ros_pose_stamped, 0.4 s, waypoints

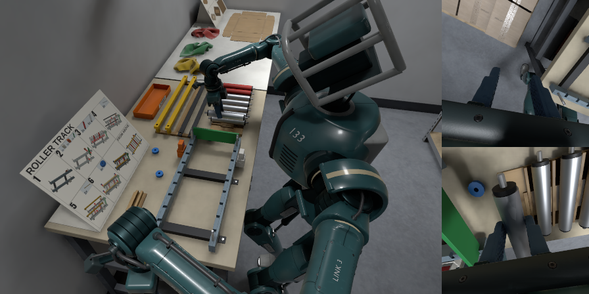R 307 -393 106, -20 4 -98, -20 -98 0, 29. L 448 344 232, 0 0 -100, 0 -100 0, 45. Base. Camera 311 565 843, 0 -71 -70, -100 1 0
right_pose: {position: {x: 0.3066, y: -0.3928, z: 0.1058}, orientation: {x: -0.990, y: 0.101, z: 0.101, w: 0.009}}
right_gripper: {position: 0.0291}
left_pose: {position: {x: 0.4477, y: 0.3437, z: 0.2316}, orientation: {x: -1.000, y: -0.001, z: 0.001, w: 0.001}}
left_gripper: {position: 0.0448}
base: {forward: 0.0000, left: 0.0000, turn_left: 0.000}

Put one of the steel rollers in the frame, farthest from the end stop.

right_pose: {position: {x: 0.3273, y: -0.3130, z: 0.1658}, orientation: {x: -0.989, y: 0.104, z: 0.108, w: 0.009}}
right_gripper: {position: 0.0185}
left_pose: {position: {x: 0.4476, y: 0.3428, z: 0.2322}, orientation: {x: -1.000, y: -0.001, z: 0.000, w: -0.001}}
base: {forward: -0.0001, left: -0.0002, turn_left: 0.000}
